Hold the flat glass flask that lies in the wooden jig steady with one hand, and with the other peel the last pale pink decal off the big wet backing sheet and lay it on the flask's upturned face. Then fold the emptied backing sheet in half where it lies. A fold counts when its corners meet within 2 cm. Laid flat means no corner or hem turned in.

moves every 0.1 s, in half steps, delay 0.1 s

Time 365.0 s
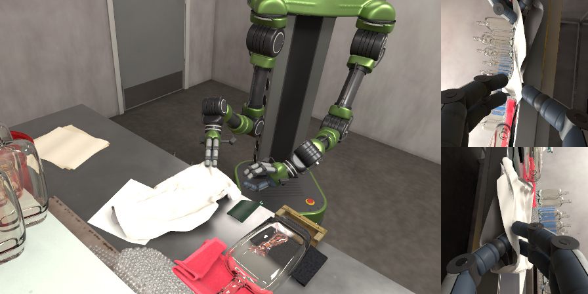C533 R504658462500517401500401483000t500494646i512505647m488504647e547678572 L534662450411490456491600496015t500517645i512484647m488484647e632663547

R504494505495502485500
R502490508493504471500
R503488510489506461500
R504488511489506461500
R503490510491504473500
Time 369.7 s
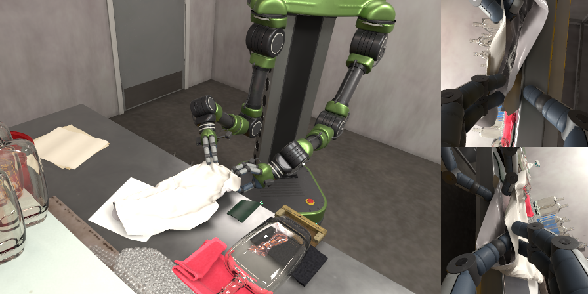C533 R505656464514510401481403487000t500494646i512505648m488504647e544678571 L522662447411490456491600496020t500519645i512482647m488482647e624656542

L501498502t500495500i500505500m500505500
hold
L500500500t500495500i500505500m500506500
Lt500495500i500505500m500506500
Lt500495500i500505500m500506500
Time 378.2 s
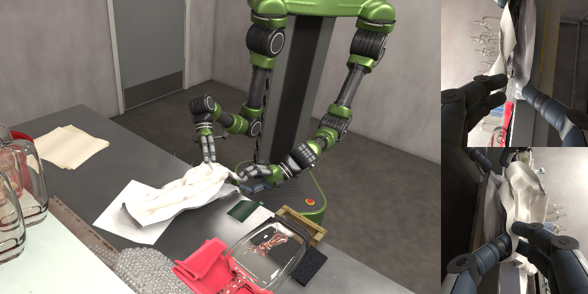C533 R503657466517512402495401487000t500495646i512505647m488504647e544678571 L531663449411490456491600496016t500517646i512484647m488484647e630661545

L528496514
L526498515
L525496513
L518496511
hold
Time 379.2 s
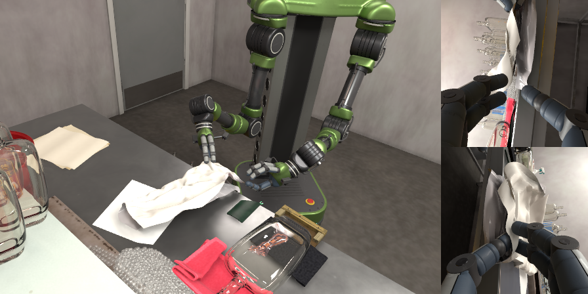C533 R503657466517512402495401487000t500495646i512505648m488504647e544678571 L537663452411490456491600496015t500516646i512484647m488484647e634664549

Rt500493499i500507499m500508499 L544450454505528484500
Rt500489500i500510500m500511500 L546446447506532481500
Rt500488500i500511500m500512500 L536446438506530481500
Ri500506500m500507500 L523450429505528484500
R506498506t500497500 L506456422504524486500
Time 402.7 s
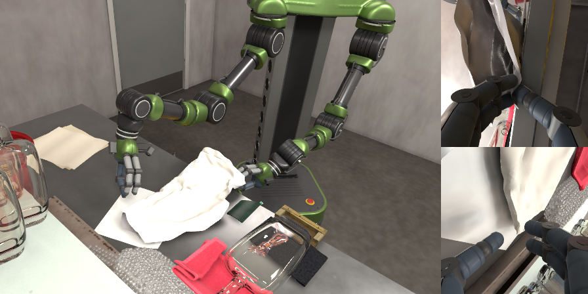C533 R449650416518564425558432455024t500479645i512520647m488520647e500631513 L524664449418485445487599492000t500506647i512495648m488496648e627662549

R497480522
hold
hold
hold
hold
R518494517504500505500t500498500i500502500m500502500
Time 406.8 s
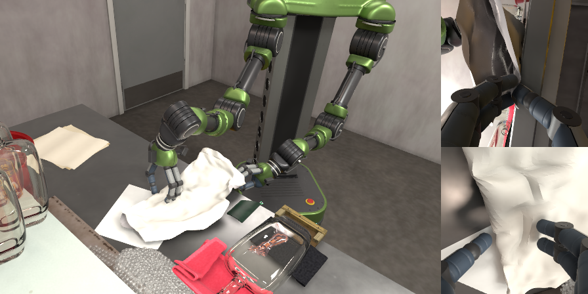C533 R471657423501595470577480439050t500466646i512533646m488533646e517631503 L524664449418485445487599492000t500506647i512495648m488496648e626662549

R501500502t500505499i500496500m500496500
R501502502t500512500i500488500m500488500
Rt500512500
Rt500502500i500498500m500499500
Rt500506498i500494499m500496499
Rt500507498i500493498m500496499
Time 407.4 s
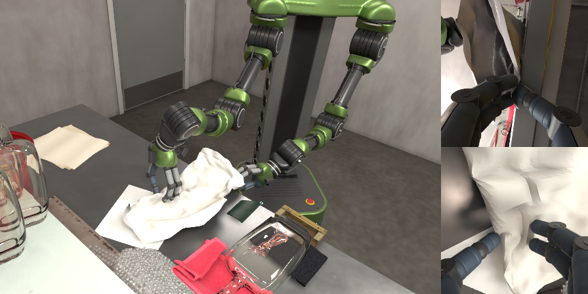C533 R471658423501596470577480439034t500474646i512527647m488525647e517632503 L524664449418485445487599492000t500506647i512495648m488496648e626662549

Rt500506499i500493499m500495499
hold
Rt500503499i500495499m500498500
Rt500504499i500494499m500498500
Rm500498500
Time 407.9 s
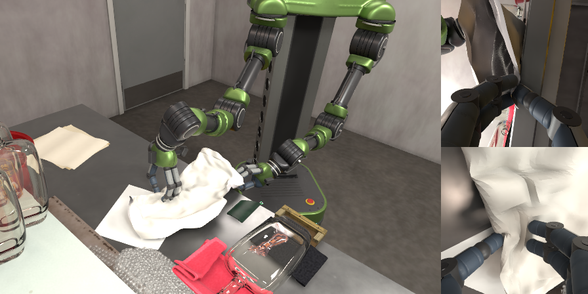C533 R471658423501595470577480439025t500479644i512523647m488520646e517632503 L524664449418485445487599492000t500506647i512495648m488496648e626662549

Rm500498500
Rt500504500i500494499
Rt500504499m500498499
Rt500504499i500493498
Rm500498500
hold
Ri500494499
hold
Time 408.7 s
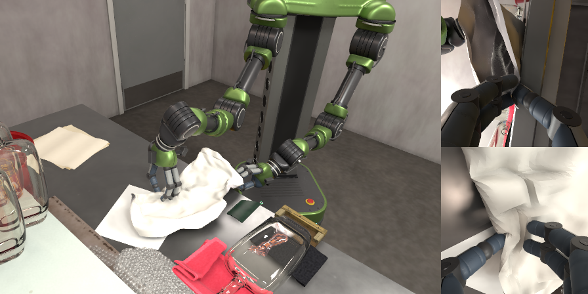C533 R471658423501595470577480439020t500482644i512522647m488516646e517632503 L524664449418485445487599492000t500506647i512495648m488496648e626662549

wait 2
R499498504496498495500
R497498505492498488500t500503500i500493498
R496496508488498483500m500499500
R496496508487500481500t500504499
R496496508486500482500t500504499i500495499m500498500
R496496508486500482500t500504499i500496499m500497499
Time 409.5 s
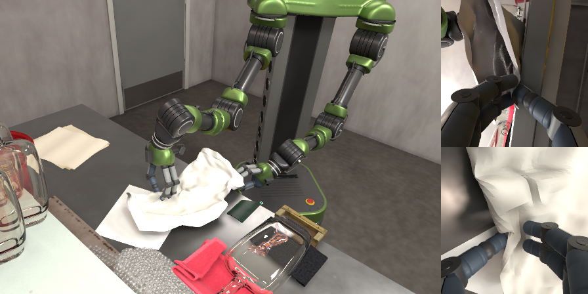C533 R471658423508594466576472441016t500484644i512518646m488516646e515632504 L524664449418485445487599492000t500506647i512495648m488496648e626662549

R496496508486500482500i500496499
R496494506486500482500t500503499i500497499m500497499
R496496506487500479500i500497500
R496496506487498481500m500497500
R498496507491498486500t500502500
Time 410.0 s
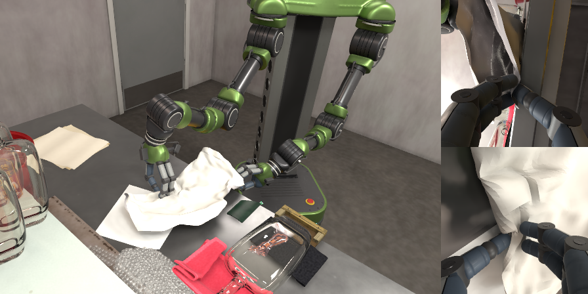C533 R470657424520588457571456445010t500487643i512514645m488514645e511634508 L524664449418485445487599492000t500506647i512495648m488496648e626662549

Rt500503500i500497499m500497499
Ri500496498m500497499
Rt500504499m500497499
Ri500495499
R501498502i500496499m500499500
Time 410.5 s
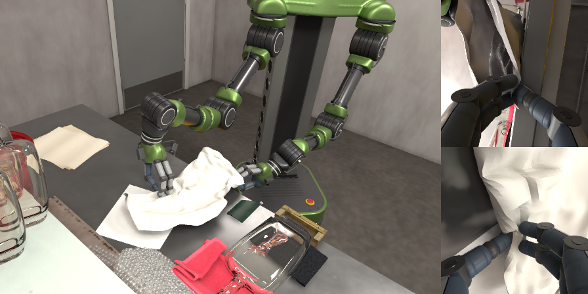C533 R469657425526585454569450447006t500489643i512514645m488511645e509634509 L524664449418485445487599492000t500506647i512495648m488496648e626662549

Rt500501500
Rt500500501i500497500m500501501
Rt500499501i500498500
hold
Rt500501500i500497499
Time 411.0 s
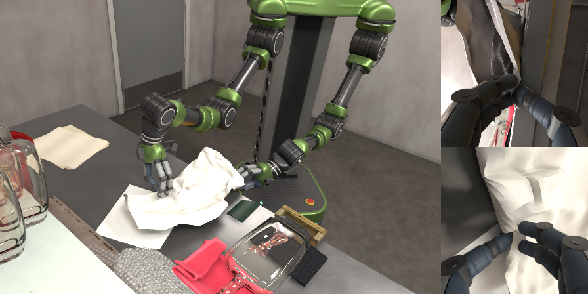C533 R469657425526585454569450447006t500489644i512513646m488511645e509634509 L524664449418485445487599492000t500506647i512495648m488496648e626662549

hold
Rt500501500i500498499
hold
Rt500499500i500499500m500501501
Rt500494500i500505500m500507501
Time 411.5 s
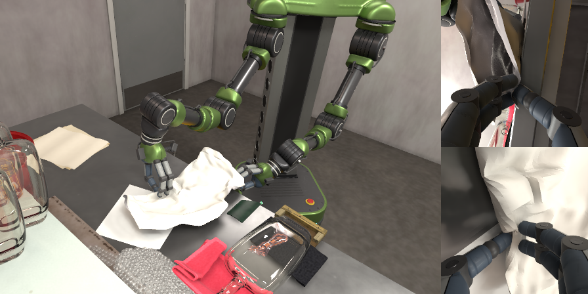C533 R469657425526585454569450447007t500488645i512513646m488511645e509634509 L524664449418485445487599492000t500506647i512495648m488496648e626662549

R501494504t500486501i500512500m500514501
R501490504504500505500t500482501i500516500m500517501
R501486502511500509500
R504482499520498517500t500491500i500508500m500508500
R507478496528496522500t500494500
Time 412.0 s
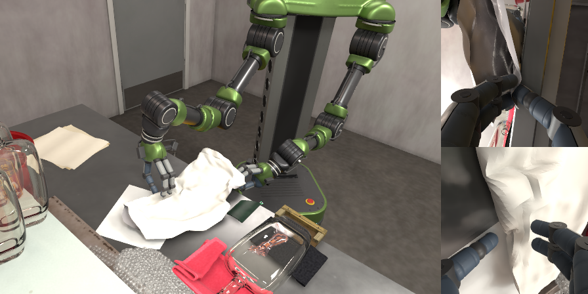C533 R469656425524587457570454445039t500471645i512528646m488528647e509634508 L524664449418485445487599492000t500506647i512495648m488496648e626662549

R512474492531496525500t500498500
R515476489534496527500
R518478486534498527500t500501500
R520480483534498527500
R520480483534498527500
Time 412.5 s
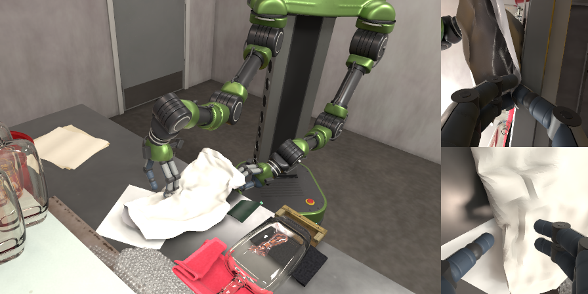C533 R471652423509597478577479440045t500468645i512530646m488530647e514624500 L524664449418485445487599492000t500506647i512495648m488496648e626662549

R520482485531498525500
hold
R510492497512500511500
hold
hold
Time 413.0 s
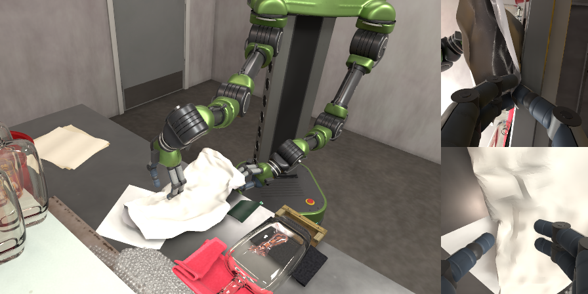C533 R473650421496600494579500439044t500469645i512530646m488530647e519612493 L524664449418485445487599492000t500506647i512495648m488496648e626662549

hold
hold
R502502493499500496500
R501506485498500494500
R500512481498500492500
R501516485
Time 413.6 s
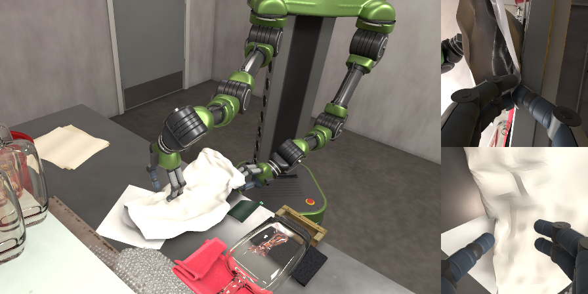C533 R473651419497600494579499439044t500469645i512530646m488530647e519609492 L524664449418485445487599492000t500506647i512495648m488496648e626662549

R500516494
R500516500
R499516504
R498518507
R498518507
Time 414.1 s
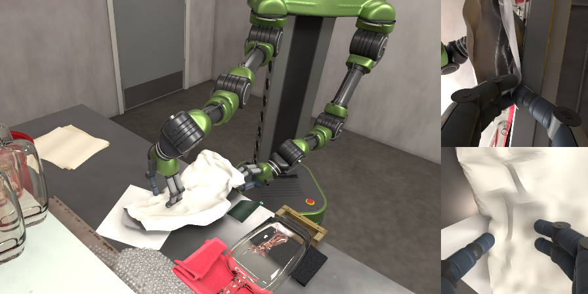C533 R473655417499600494579497439044t500469645i512530646m488530647e518604491 L524664449418485445487599492000t500506647i512495648m488496648e626662549

R498518507
R500512506
hold
hold
hold
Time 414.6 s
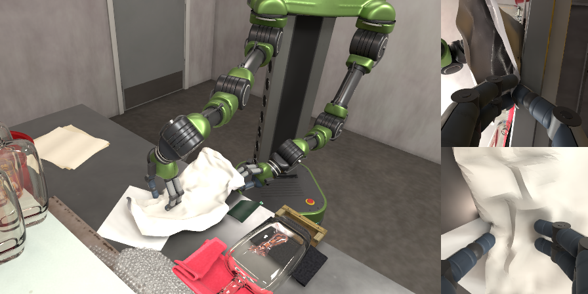C533 R472658417499600494579497439044t500469645i512530646m488530647e518605491 L524664449418485445487599492000t500506647i512495648m488496648e626662549

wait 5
Rt500499501
R501498504t500507500i500493500m500492500
R500498506t500511500i500488500m500488500
R498500507t500505500i500495500m500496500
R496500508t500507498i500495499m500496499
R496500508t500513496i500490497m500491497
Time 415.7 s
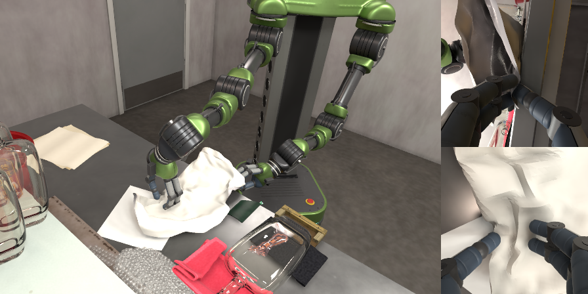C533 R472658418499600494579497439030t500476646i512524647m488522647e518606491 L524664449418485445487599492000t500506646i512495648m488496648e626662549

R497498509t500517494i500487496m500488496
R497498509t500514495
R495500510t500512496i500488497m500491498
R495500510500500500500
R494500508i500490498m500494499
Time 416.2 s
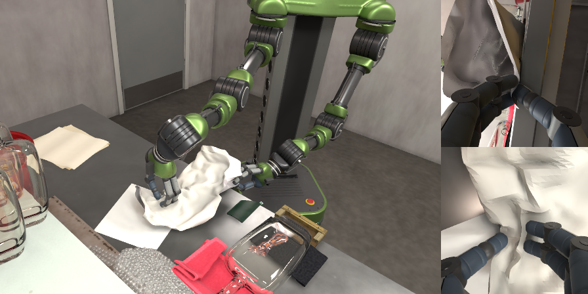C533 R471658419499600493579496439013t500486642i512519645m488515644e517607492 L524664449418485445487599492000t500506647i512495648m488496648e626662549

Rt500505499
Rt500501501i500496500m500499501
Rt500499501i500498500m500501501
R502498506t500498501i500499500m500502501
Rt500497502i500499500m500502501
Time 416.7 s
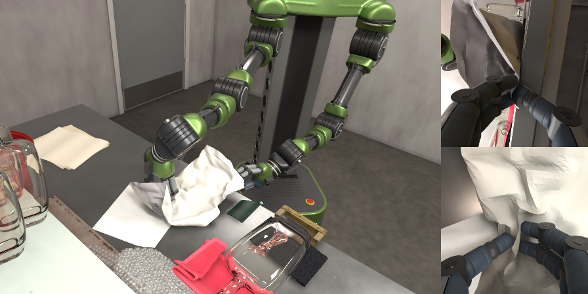C533 R470658419500600494579496438005t500490642i512515645m488511644e516608492 L524664449418485445487599492000t500506647i512495648m488496648e626662549

Rt500497502i500500501m500503501
Rt500497502
Rm500502501
hold
hold
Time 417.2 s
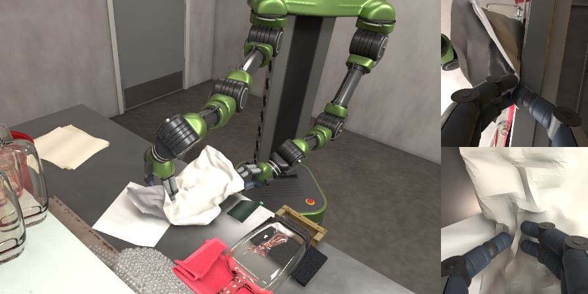C533 R470658419499600494579496438010t500487644i512515646m488514645e517608493 L524664449418485445487599492000t500506647i512495648m488496648e626662549

hold
hold
hold
hold
Rt500498501
hold
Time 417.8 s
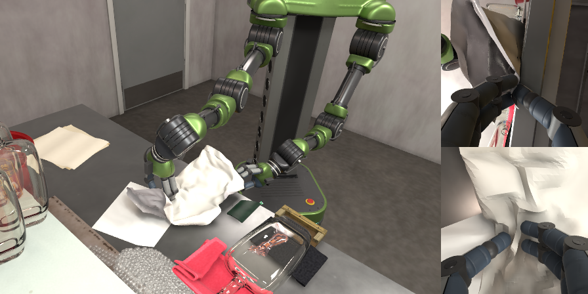C533 R470658419499600494579496439010t500487644i512515647m488514646e517608493 L524664449418485445487599492000t500506647i512495648m488496648e626662549

hold
hold
hold
hold
hold
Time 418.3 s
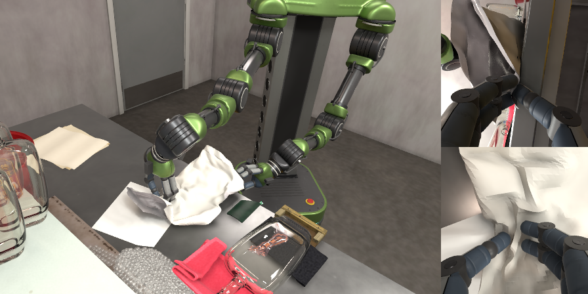C533 R470658419499600494579496439011t500487645i512515647m488514646e517608493 L524664449418485445487599492000t500506647i512495648m488496648e626662549

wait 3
Li500513494
Lt500490494i500508495m500508495
Lt500502498i500497498m500497498
Lt500511499i500489499m500489499
Lt500513500i500488500m500487500
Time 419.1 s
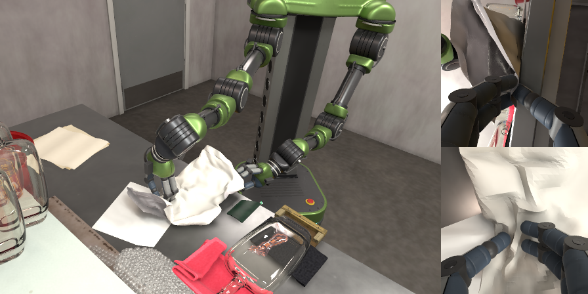C533 R470658419499600494579496438011t500487645i512515647m488514646e517608493 L524664449418485445487599492000t500507645i512494646m488495647e626662549

hold
Lt500505500
Lt500501500m500498500
hold
L503498503
hold
L504498505
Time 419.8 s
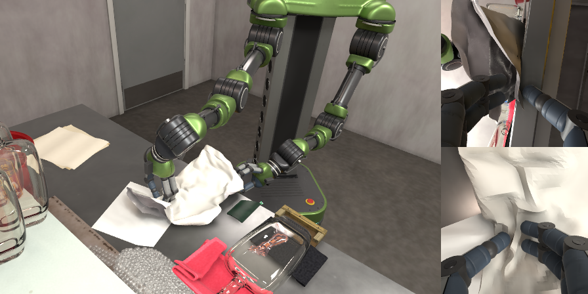C533 R470658419499600494579497439011t500486645i512515647m488514646e517608493 L524664449418485445487599492018t500518645i512483647m488483647e626662549

L506500506
L516502511
L525504519
L535502522
L540502525
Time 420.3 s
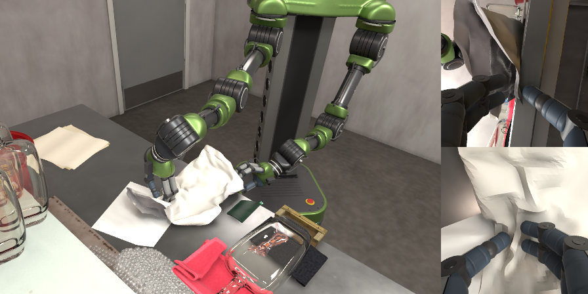C533 R470658419499600494579497439011t500486645i512515647m488514646e517608493 L526664451418485445488599492018t500518645i512483647m488483647e628663551

L550496524501498497500
L561490524506496492500
L571482525509494489500
L578476527512494486500
L578478525511494484500
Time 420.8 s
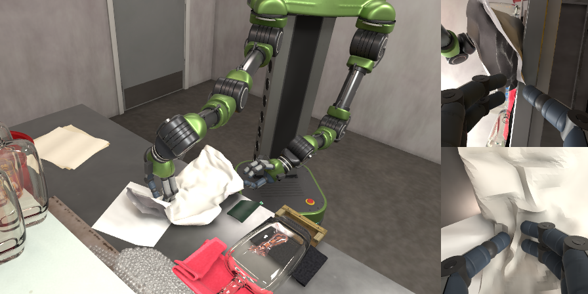C533 R470658419499600494579496439011t500486645i512515647m488514646e517608492 L537663455419489443491599494018t500518645i512483647m488483647e634668557

L573478523510494486500
L551484515507496489500
hold
hold
hold
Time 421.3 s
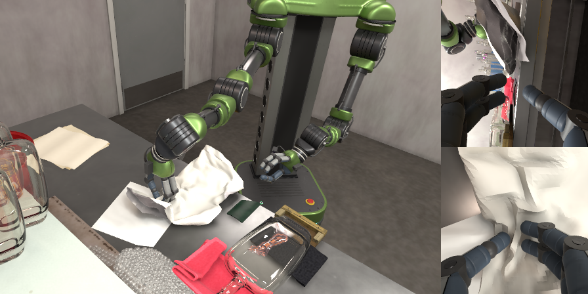C533 R470658419499600494579496439011t500486645i512515647m488514646e516608493 L549660459420500440500600500018t500518645i512483647m488483647e639671560

hold
hold
hold
R501490504t500501500m500499500
R501480504t500505498i500496498m500496499
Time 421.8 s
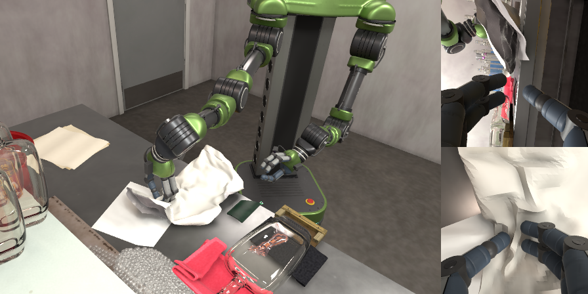C533 R470658419499600494579496439011t500486645i512515647m488514646e517608492 L549660459420501440500600501018t500518645i512483647m488483647e640671560

R501470504t500510496i500491497m500492497
R503466503t500513494i500489496m500489496
R503474503
hold
Rt500507497i500493497
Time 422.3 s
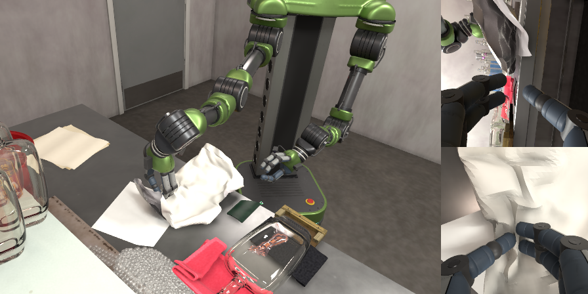C533 R470654419499600493579496439000t500493642i512510645m488510645e516607492 L549660459420501440500600501018t500518645i512483647m488483647e640671560

Ri500493498
Rm500493498
hold
Rt500507498
Rm500493497
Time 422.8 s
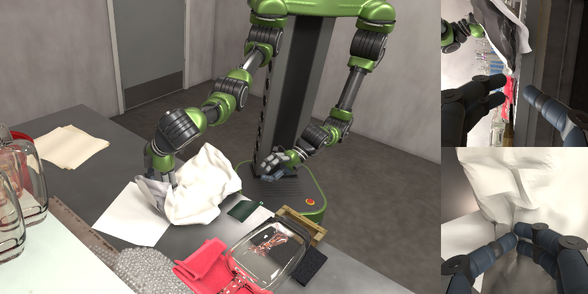C533 R470654419499600494579496439000t500494642i512508645m488508645e516607492 L549660459420501440500600501018t500518645i512483647m488483647e640671560

R502496506t500508497i500494497
Ri500493497m500492497
Rt500508496
hold
hold
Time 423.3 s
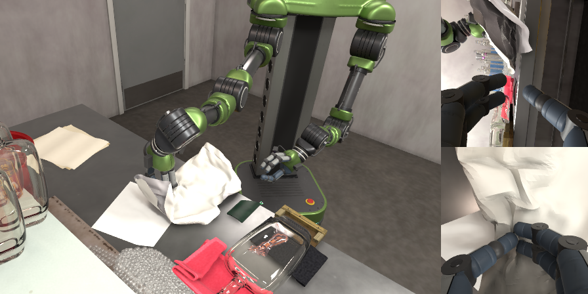C533 R470654420499600494579496438000t500495642i512508645m488507645e516608492 L549660459420501440500600501018t500518645i512483647m488483647e640671560

hold
hold
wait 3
R501498502500498500500
R497498499500488500500
R494496494500476500500
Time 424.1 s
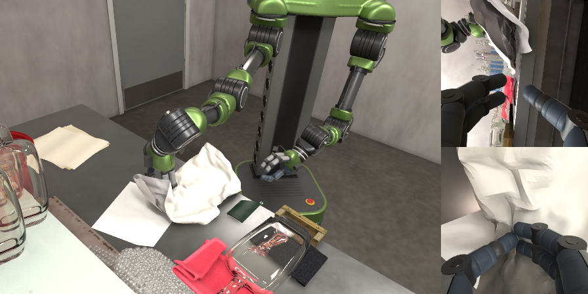C533 R470654419500600494579496439000t500495642i512507645m488507645e516607492 L549660459420501440500600501018t500518645i512483647m488483647e640671560

R492496490500466500500
R492496488500462500500
R492498488498462501500
R491496490498462501500
R494496494498462501500
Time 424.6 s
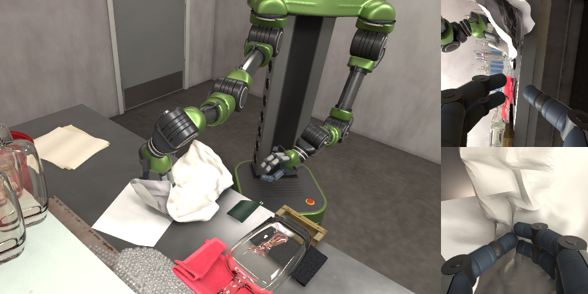C533 R468654417501600494591496459000t500495642i512507645m488507645e516608493 L549660459420501440500600501018t500518645i512483647m488483647e640671560

R495496497499462503500
R498498501499462503500
R500498500501460502500
R503496501500460500500
R506496504500460500500
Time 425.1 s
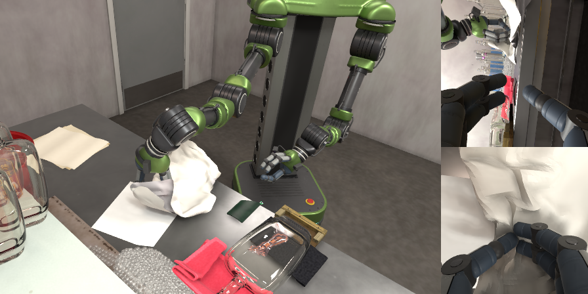C533 R467654416502600494599497484000t500495642i512507645m488507645e516614495 L549660459420501440500600501018t500518645i512483647m488483647e640671560

R509496510498462501500
R513498513498462501500
R515498514500462500500
R515498514500462500500
R512498511500472500500
